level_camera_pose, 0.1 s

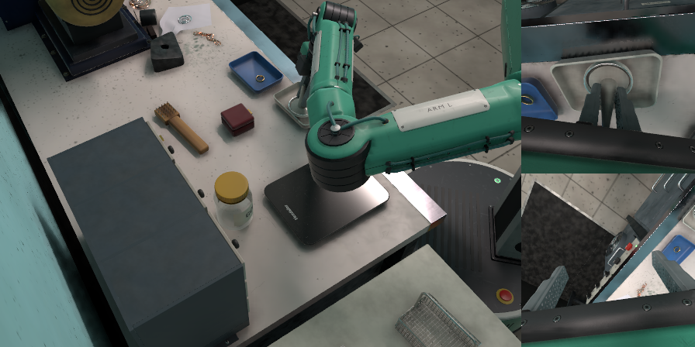R 164 591 1157, 0 100 0, -22 0 -98, 110. L 84 855 865, -27 96 -9, 30 0 -96, 19. Camera 893, -2 80 60, 100 2 0
R541648539500600500478500402110 L521714466473596491530500404019

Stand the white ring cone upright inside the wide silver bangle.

L521714466473596491530500404038
